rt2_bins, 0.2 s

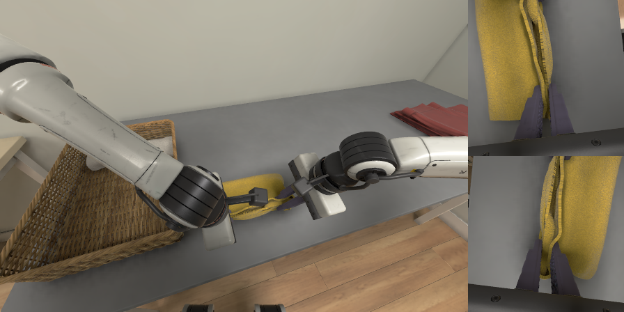R 384 -130 806, 21 28 -94, 92 26 28, 13. L 343 18 806, 32 -13 -94, -93 -26 -28, 10. Base. Head 0 46. Camera 150 0 1234, 70 0 -72, 0 -100 0

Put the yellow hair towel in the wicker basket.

0 128 128 128 128 128 128 242 128 128 128 128 128 128 243 128 128 128 128 128
